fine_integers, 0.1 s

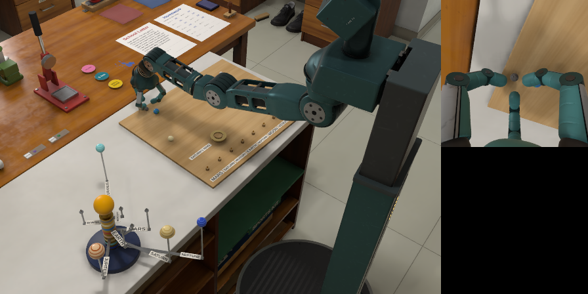R 744 -60 38, 4 0 -100, -96 26 -4, 27, tips 0 -22 136, 19 11 136, -19 11 136. Base. Camera -211 1015 1167, 37 -62 -69, -85 -52 2
74388,-5988,3774,-18931,24742,-381,2737,0,-2200,13626,1929,1114,13646,-1877,1084,13642,0,0,0

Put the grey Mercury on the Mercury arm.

74352,-5794,2463,-18935,24745,-376,2730,0,-2165,13609,2005,1146,13602,-1855,1102,13649,-3,0,1
